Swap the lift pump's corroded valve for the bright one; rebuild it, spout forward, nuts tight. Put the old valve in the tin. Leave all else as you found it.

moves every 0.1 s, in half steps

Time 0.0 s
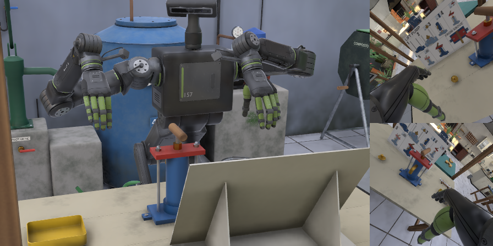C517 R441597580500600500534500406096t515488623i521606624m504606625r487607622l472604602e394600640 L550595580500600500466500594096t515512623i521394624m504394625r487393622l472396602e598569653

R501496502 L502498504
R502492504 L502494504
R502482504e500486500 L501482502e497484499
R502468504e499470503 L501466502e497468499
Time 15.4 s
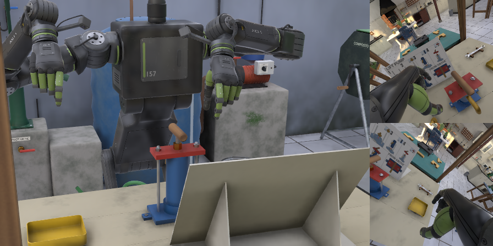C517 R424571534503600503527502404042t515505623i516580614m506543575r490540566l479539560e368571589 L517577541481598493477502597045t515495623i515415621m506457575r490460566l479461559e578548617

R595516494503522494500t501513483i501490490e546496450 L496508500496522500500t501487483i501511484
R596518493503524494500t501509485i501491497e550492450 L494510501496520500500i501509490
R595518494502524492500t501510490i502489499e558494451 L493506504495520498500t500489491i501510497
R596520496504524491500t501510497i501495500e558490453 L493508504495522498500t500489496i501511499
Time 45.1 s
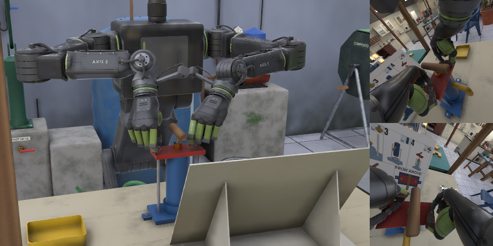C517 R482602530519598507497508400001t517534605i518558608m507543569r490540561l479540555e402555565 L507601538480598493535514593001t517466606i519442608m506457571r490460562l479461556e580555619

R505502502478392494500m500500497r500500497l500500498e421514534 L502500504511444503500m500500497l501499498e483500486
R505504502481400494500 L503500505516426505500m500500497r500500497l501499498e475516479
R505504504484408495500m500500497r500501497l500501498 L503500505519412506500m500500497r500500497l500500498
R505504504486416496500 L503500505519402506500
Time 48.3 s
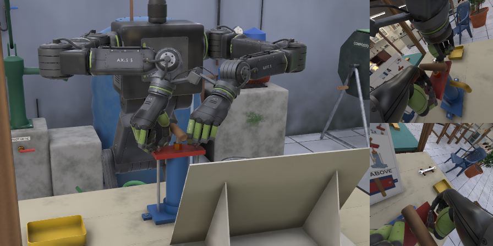C517 R482603531520598507429519432002t518533605i519558607m507543573r490540565l479539559e418552561 L507601538480598493548516586002t517466606i518441608m506456574r490460566l479461559e581557619

Rt501506498m500500497r500500497 Li501507496m500500497l501500497
Rt501506498i501491496m500500497r500500497l501500498 Lt501493497i502509496m500500497r500500497l501500498
Rm500500497l500500498e504492500 Lm500500497r500500497l501499498
R501500502497490499500t501506497m500500497r500500497l500500498e496482502 Lm500500497l500500498
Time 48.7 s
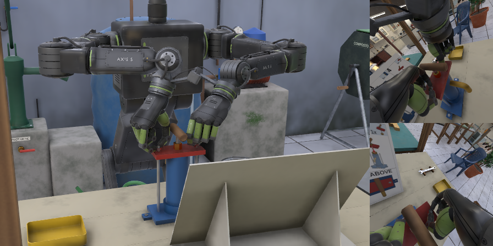C517 R482602531520598507429519432002t517534606i519558608m507543569r490540561l479539555e418551561 L507601538480598493548516586002t518466605i519442608m506456569r490460561l479460555e581557619

R501500502493464499500i501491495m500500497r500500497l500500498 Lt500493497m500500497r500500497l500500498
R502500499487434498500 L501500502500496500500m500500497l500500498
R502502499484408495500m500500497r500501497l500501498 L501500502503486501500
R504502500480394493500 L502500504505474502500m500500497r500499498l500499498
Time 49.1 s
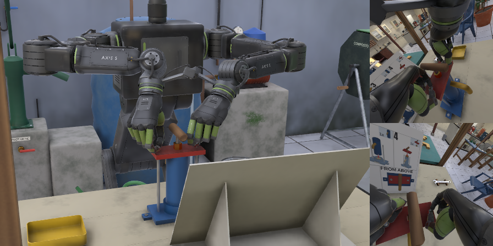C517 R482602530520598507474512404001t518534605i519558608m507543566r490540558l479540553e407550563 L507601538480598493542515589002t518465606i519442608m506456566r490460559l479460553e580556619

R504502500478390494500 L502500504508460502500
R505502502479390495500i501490494m500501498r499501499l500501499e418516533 L502500504511446503500
R506502503481400494500 L502500504514430504500m500499498r499499499l500499499e476504481
R506504503484408495500 L505500504516418505500
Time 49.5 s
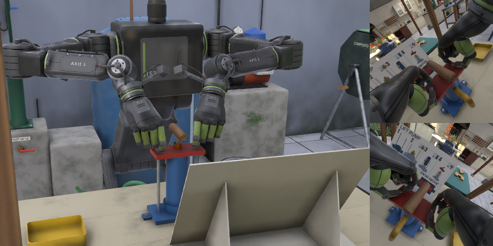C517 R482602530520598507547497412002t517534605i518558609m507544563r490541557l478541552e390553569 L507601538480598493500507600002t518466606i519442608m506456563r490459557l478459552e578555617

R505504504484416495500t501505498m500501499r500501499l500501499 L505500504519408506500
R506504506486424494500 L503500505521400505500r500499499
R506504506488438495500 L503500505522394506500
R506504506491452496500 L503500505522390506500e407480457
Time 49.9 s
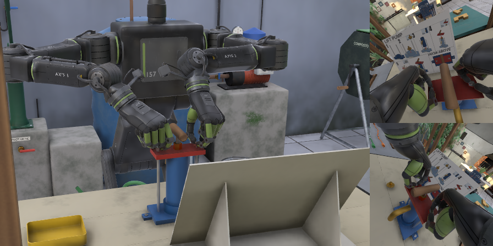C517 R483602529520598507583487446002t517534605i518558609m507545563r490542556l478542551e386556572 L508601538479598493432491573002t518466606i519442607m506455563r490458556l478459551e565554608

R506504506492466498500 L503500505523388506500
R506504506495476498500t501505499i502491495r500501500 L501498506523390506500i501507497r500499499
R504504507497484499500t501502500i501496498e505502497 L501500506516420505500t500496498i500503498e420500477
R504504507t500499500i500501500r500499500 L500500504508462502500t500500499i500499500r500501500
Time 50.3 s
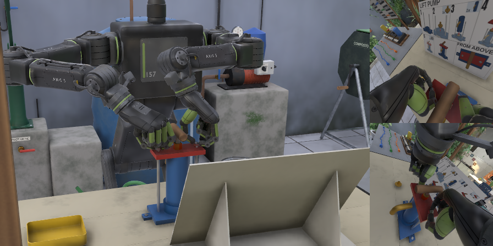C517 R483602529520598506590484460003t517534606i518558608m507545563r490543556l478542551e387558571 L508601539480598493403482514002t518466607i519443607m506455563r490457556l478459551e546552602

Rt500497499i499503500r500499500 L500500504497510499500t500503500i500497500r500501500e503490501
Rt500495499i499505500 L502500504489548497500t500505500i500495500
R500498504501508502500t500495501i499504500 L504498503484580495500t500505501
R501498502504520503500t500497501 L503498501481600494500t500502500i499496500m500501504r500500503l500501502e587492530
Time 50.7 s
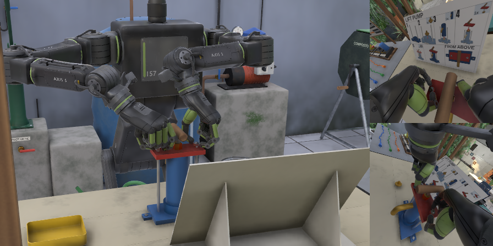C517 R483602530520598506589485457009t517529605i518563608m507545563r490542556l478542551e387557571 L508601539481598493416487553010t518471607i519438607m506455563r490458556l478459551e553550604

R499498503506534503500t500498501 L501498502478608494500i499497501m500502507r500501503l500502505
R499498503508546502500 L499496503478610494500i499498501m500501509r500501507l500501504
R500498504511560503500e501500497 L499496503479600495500
R500498504513570502500t500499500 L501496502482586496500i499500500m500500505r500501504l501500502
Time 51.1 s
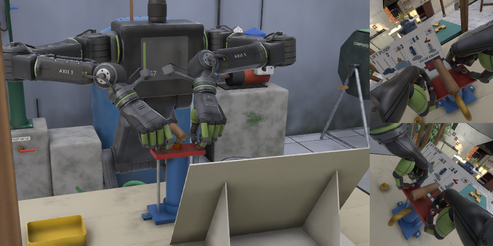C517 R483603530519598507572491431011t517528606i518563608m507545563r490542556l478542551e386556572 L508601538481598494468500595010t518471606i518436608m506457571r490460562l478460555e571551612

R501496502514578504500 L500498500485578497500m500500503r500500502l500500502
R501496502516590505500 L500498500485576497500r500500502e538512527
R501494502519602506500t500502500i500502499m500499504r500500503l500499501 L500496500486572499500r500500502l500500502
R499494503519608506500t500502501m500498507r500499504l501498505 L501496502487558498500
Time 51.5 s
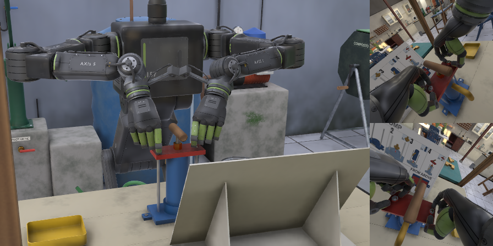C517 R483603530520598507516504401011t517528605i518564608m507545563r490541557l478542551e394555567 L507602538481598494523510597010t518471606i518436608m506457574r490460565l478460558e579554618

R500494504520610507500t501503501i501495500m500499511r500499510l501497508 L501496502490544499500t500495500i501505500l501501502
R500496504520610507500t500504501i500495500r500499508l501498507e600486471 L500498500493530499500
R501496506520606507500t500504500i500495500e600480478 L500496500494520501500i501505500
R499496507514574506500t500504500i501495500e569482488 L499496503496512502500t500498500i500505500
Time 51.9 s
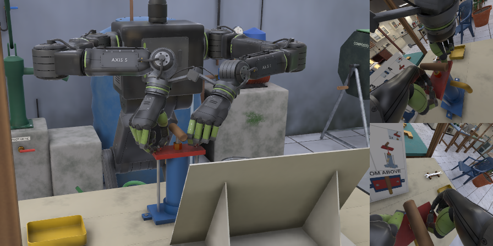C517 R483602531521598506435518426004t517533607i518560608m507544574r490540566l479539559e414552562 L507601538480598493547516587003t518467606i519441608m506457574r490460566l479461559e581557619

R498498505509534504500t500498500i501495500 Lt500503500i500505500
R499498503504510503500t500498499i500499499e515492499 Lt500502499i500501499
R500498504501498502500t500502498i500497497m500500498r500500498l500500499 Lt500498498i501504497m500500498r500499499l500500499
R502498504495472498500t501507497i501495496m500500497r500500497l500500497 Lt500493497i501506496m500500497r500500497l500500497
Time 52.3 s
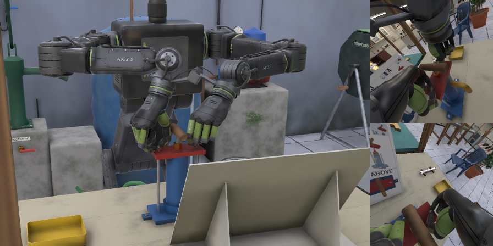C517 R482603531520598506429519432004t517532606i518558607m507544574r490540566l479539559e418550561 L507601538480598493548516586003t518468606i518442608m506457574r490460566l479461559e581557619

R501498502489442497500t501507497i501493496l501500497 L502498504500498500500t501493497i502507496m500500497l501500497
R501498502484416495500t501506498m500500497r500500497 L502498504502490499500t501492497i502509496m500500497r500500497
R503500501481400494500i502492496m500500497r500500497l501501497 L502500504504478500500m500500497r500500497l501499497
R503500501481390494500t501506498i502491496m500500497 L500500504508464502500m500500497
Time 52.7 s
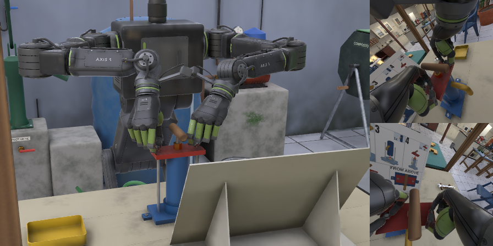C517 R482602530520598507488509401002t517534605i519558608m507544569r490540562l479539555e403552564 L507601538480598493538514591002t518466606i519442608m507457569r490460561l479461555e580556619

R504502503481390494500m500500497r500500497 L503500505511450503500m500500497r500500497
R505502502481398494500t501506498i501490495m500500497r500500497l500500498 L503500505514434504500m500500497r500500497l500500498e480502484
R506502503483408493500m500500497l500500498 L503500505516422505500
R505504504486416494500 L503500505517410507500i501510495m500500497r499499498l500500498
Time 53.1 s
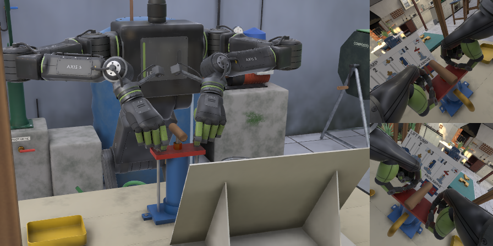C517 R482602530519598507557495418002t517534605i518558608m507544566r490540559l479540553e389556570 L508601538480598494488504599001t518466606i520442608m507457566r491460558l479460553e577555616

R505504504486424494500m500500497r500501498l500501499e482508509 L503500505519402506500
R505504504488434495500 L503500505521396505500
R505504504491448496500 L501500506523390506500m500499498r500499499l500499499e408482456
R505504504494462497500m500501499r499501499l500501499 L501500506523388506500
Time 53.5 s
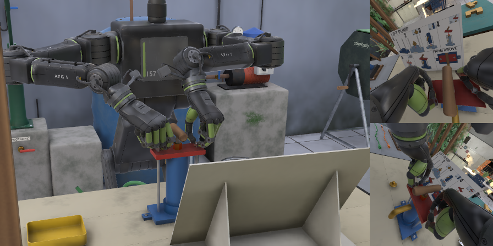C517 R483602529520598506584486448002t517534605i518558608m507544563r491541557l479541552e386558572 L508601538480598493429490570002t518466607i520443608m507456564r490459558l479460552e562552607

R505502504496474497500 L500500504523390506500e395494466
R503502505497484499500 L498500505519408506500i500508495m500499500r500499499l500499499
R503502505500492500500i502491494r500502499 L498500505511446503500
L500500504505480502500
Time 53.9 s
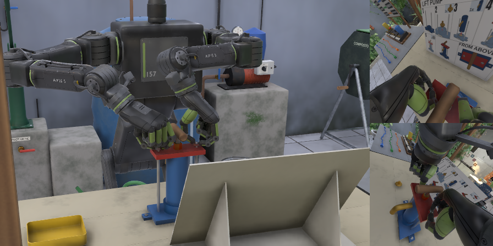C517 R483602529520598506591484461002t518534606i518558608m507545563r490542556l478542551e387559571 L508601539480598493402481511003t518467607i518443608m507455563r490458556l478458551e545551602

hold
L500500504500500500500
hold
R501500506
Rt500504499i501495498 Lt500495497i501504498
Rt500501500i500499500 Lt500499500i500501500
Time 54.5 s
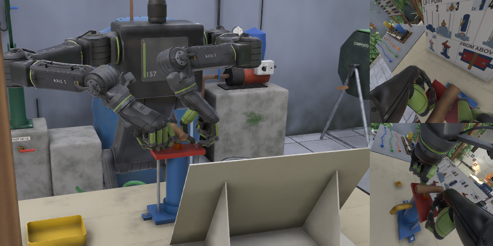C517 R483602529520598506591484461002t518534606i519557607m507545563r490543556l478542551e387559571 L508601539480598493402481511003t518467607i518443608m507455563r490458556l478458551e544551602

Rt500498500i500502500 L500500504497514499500t500502500i500498500
R502502504t500495502i499504500 L502500504492542498500t500505501i499496500
R502500504501506502500t500495500i499504499 L502500504485572497500t500507501i499493500m500501502r500501502l500501501
R502498504503516501500 L503498501481594494500t499503500i499493500m500501506r500500504l500501503e582494526
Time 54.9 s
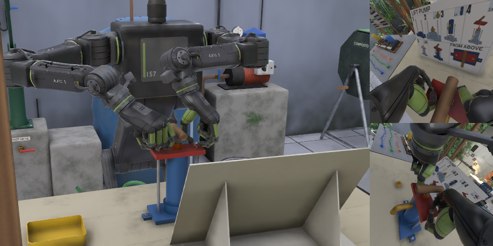C517 R483602529520598506590485459007t517531606i518561607m507545563r490543556l478542551e387559571 L508601539480598493409484539009t518471607i518439608m507455563r490458556l478459551e552551604

R502500504505530502500t500497500i500501500 L503498501478606494500t499500499i499496500r500501503l501502506
R499498503508544502500 L501496502477610494500i500499500m500500506r500501506e590504540
R499498503511556503500 L501498502479604495500m500500506r500501505l500501502
R500498504514566504500e511506494 L501496502482590496500l500500502e544512522
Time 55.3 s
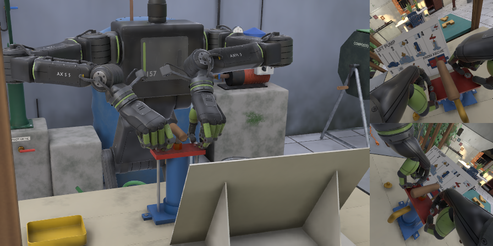C517 R483602529520598507578489438009t517529606i518562607m507545563r490543556l478542551e386557572 L508601538481598494455497589010t518471607i518435608m507456570r490459562l479461556e570552612

R502496504514574504500t501499500 L500498500482580496500r500500502
R501496502514586504500t501500500i500502500m500499503r500499502l500499501 L500496500483574498500r500500502l501501502
R499494503516598505500t500501500m500499506r500498504l500499503 L501496502486572499500m500500501l500500502
R500494504519606506500r500497505l500499503 L501496502487562498500l500500502
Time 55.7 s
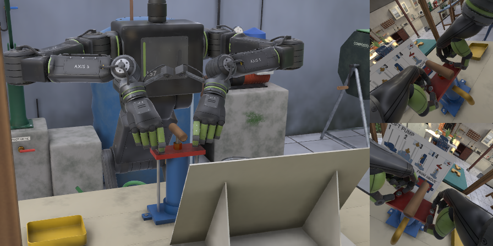C517 R482603530520598507522502402010t518529606i518564607m507544565r490542558l478541552e393557568 L507601538481598494520510598010t518471606i518435608m507456574r490460566l479461558e579555617

R500494504520610507500i500499500m499500509r500499506l501499505e595482465 L503498501490548499500t500499500i500501500e510510506
R500496504522610506500t500505500i500496500r500499507l501499506 L500498500493534499500t500495500i500505500
R501496506523612508500r500500505e602486474 L500496500493524499500e502506499
R499496507517586507500i500496500e578482485 L499496503496514500500i501505500
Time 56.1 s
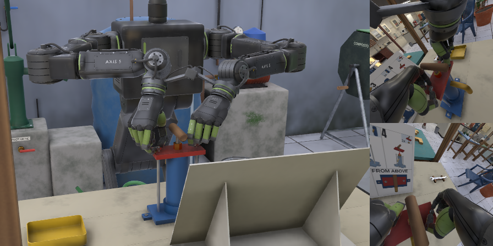C517 R482603530521598506445517419005t518532606i518561608m506544574r490540565l479539559e412555562 L507601538481598493546515588005t518467607i518439608m507456574r490460566l478461560e580557619

R501496506507544505500t500498500i501495500 L500498504498506501500t500498500i501505500
R498498505504516503500 Li501505500
Rt500498500i500499500 Lt500503500i500501500
R501498502497480499500t500503499i500498498m500500499r500500499l500500499 L499498503t500499498i500503497m500500499r500500499l501500499
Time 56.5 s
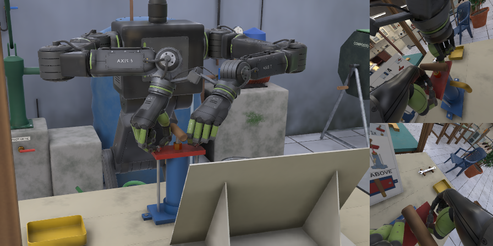C517 R482602531520598506429519433005t518531606i519558608m506544574r490540566l479539559e417553561 L507601538480598493548516586002t517466607i519442609m507456574r490460566l478461560e581557619

R503498501492450498500t501507497i501495496m500500497r500500497l500500497 Lt501495497i501506496m500500497r500500497l501500497
R501498502486422496500t500508497i501493496 L502498504502494499500t501493496i501508495
R501498502481402494500t500504498i501495497m500500497r500500497 L502498504503482501500m500500497r500500497
R503498501478394494500t500505498i501493497m500500497r500500497l501501498e412512527 L502498504505468502500t501493497i502509496m500500497r500500497l501500498
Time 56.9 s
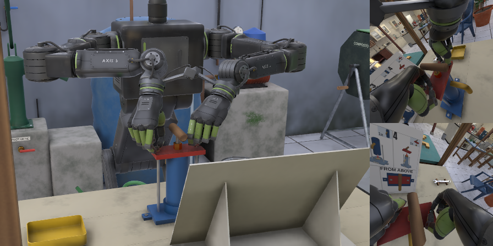C517 R482602530520598507473512404002t517534605i518558607m506544571r490540563l479539557e405554563 L507601538480598493543515589002t518466606i518442607m507456571r490460563l479461557e581556619

R503500501478392494500t501506498m500500497l501501498 L503498505511454503500m500500497l501500498
R503500501481394494500i501492496m500500497r500500497l501501498 L503500505514438504500m500500497r500500497l500500498e483500486
R503502501481402494500m500500497r500500497l500500498 L503500505516422505500m500500497r500500497l500500498
R504502503484410495500t501506498i502491495m500500497l500500498 L503500505518408504500
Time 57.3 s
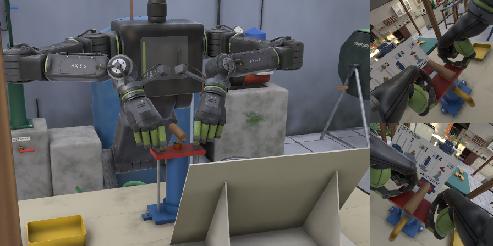C517 R483602530519598507540499408002t517534605i518558608m506544568r490540560l479541554e389557570 L507601538480598494509508599001t518465606i519442608m507456568r490460560l479461555e577555616

R504502503486418494500m500500497r500501497l500500498 L503500505521398505500m500500497r500499497l500499498
R504502503488430495500 L503500505522392506500
R504502503491446496500m500501497l500501498 L503500505522388506500m500500497l500499498e406486453
R504502503494462497500 L503500505522388506500
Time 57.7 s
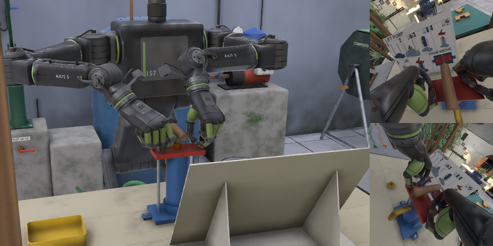C517 R483602529519598506584487447002t517534606i519558608m506544564r490541557l479541552e386559572 L508601538479598493431490572002t518466606i519443608m507456564r491459557l479460552e562552607

R504502503495472498500r499501499 L501498506523388506500t500492496m500499498r499499499l500499499e394490464
R503500505497482499500t501504498i501495498e504506498 L501498506521404505500t500495498i500505498m500499500
Rt500501500i500499500m500500501r500500501l500500501 L500498504513444502500t500499500i500501500m500500501r500500501l500500501
R502500504500498500500t500498500i500502500r501499501 L500500504503490501500t500502500i500498500r501501501
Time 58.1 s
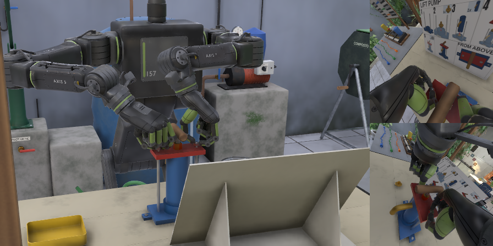C517 R483602529520598506590484460002t518534606i519558607m506545563r490542557l478542551e387560571 L508601539480598494403481513002t518467607i519443608m507455563r490458556l478459551e545551602

Rt499496501i499505500 L502500504492534498500t500504501i500496500e526492506
R502500504503504501500t500495500i500505500 L502500504486568496500t500506500i499493500m500501502r500500501l500501501
R502498504503514501500t500496501 L503498501481592494500i499494500m500501505r500501502l501501504
R502498504505528502500t500497500 L503496501478606494500t500501499m500501507r499499504l500501503e591496535
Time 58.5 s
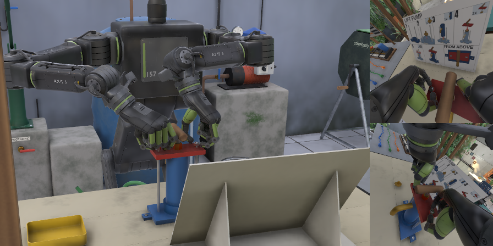C517 R483602529520598507589485457009t517530606i519563608m506545564r491541557l478541552e387560571 L508601538480598493417487554010t518472607i518437608m507457566r491459558l478460553e556550605

R500498504508542502500t500498500e498482501 L501498502478610494500m500500506r499500504
R500498504509554504500t500498500 L499496503479604495500i499500500m499500505r500500503l500500502
R499496503512566505500 L499498503480592497500r500500502
R499496503514576504500t500501501i499501500m500499504r500499502l500500501 L500498500482582496500m500500502r500500502
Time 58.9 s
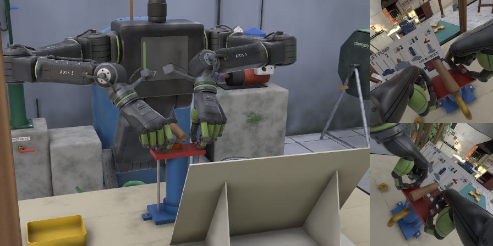C517 R483603530519598507566492426011t517528606i519563608m506545564r491541557l478541552e387557571 L508601538481598494477502597010t518471606i518435608m506457573r490459562l478461556e573552613

R499494503515584503500m500499505r499500503l500500502 L500498500485576497500r500500502l500500502
R499496503516596505500m500500506r499499503l501498505 L498496501485572497500t499500500r500500502
R500496504519604506500m500500506l500499503 L501498502487562498500r500500502
R501494506520610507500m500500505r500501504l500500503e590484465 L501498502490550499500l501500501e511508508
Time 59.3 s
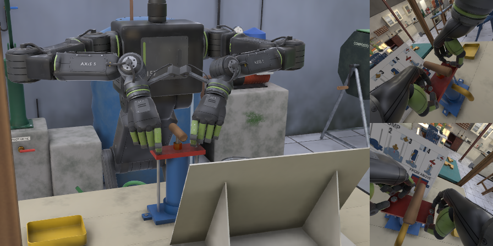C517 R482603530520598507505506400010t517529607i518564608m506544570r490540561l479540556e397556566 L507601538481598494529512595010t517471606i518435608m507457574r490459565l478461558e580555618

R500496504522612506500t500505500i500495500m500499504r500500505l500499504 L501496502491536500500t500495500i501505500l501500501
R501496506521612509500e602488474 L501496502493524499500
R500498509518588508500i500495500m500500501e585482484 L501498502496516500500
R501496506510548506500t501498500i501495500e545478494 Lt500498500i500505500
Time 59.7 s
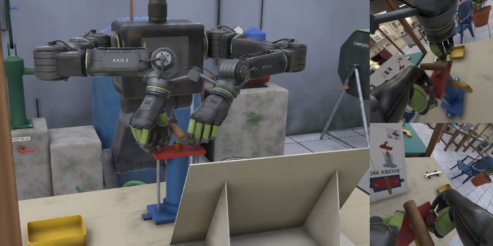C517 R483602531520598506435518426004t517533607i518560608m506543574r490540566l478539560e416552561 L508601538480598493548516586003t518467606i518440608m507457574r490459566l479461559e581557619

R499496503504518503500t500498499i500499499 Lt500499500i500505500
Rt501502498i501496498m500500499r500501499l501500499 Lt500502500i500501500
Rt501507497i501494496m500500497r500500497l501500497 Lt501499499i501503498
Rt501508496i502492496 Lt501495497i501505496m500500497r500500497l500500497
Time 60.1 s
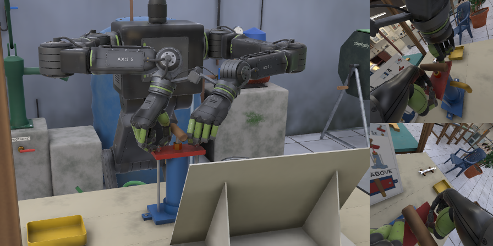C517 R482602531520598506429518432002t518533606i519558607m506543573r490540565l479539559e418551561 L507601538480598493548516586003t517467606i518441608m507457574r490459566l479461559e581557619

Rt500508497i501492496m500500497r500500497 Lt501493496i501507495
Rm500500497r500500497l501500497 Lm500500497
Rm500500497 Lt500493497i502509496m500500497r500500497l501499498
Rm500500497r500500497 Lm500500497l501499498
